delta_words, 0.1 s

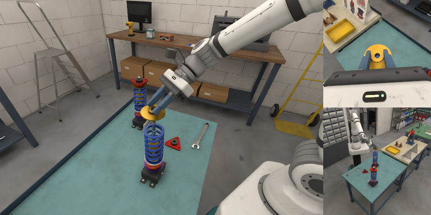R -16 283 390, -68 66 -33, -44 -1 90, 32. Camera 652, 2 59 81, 100 -3 0

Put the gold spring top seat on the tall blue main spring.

R right 3 down 12 away 2 tipaway 0 close 32
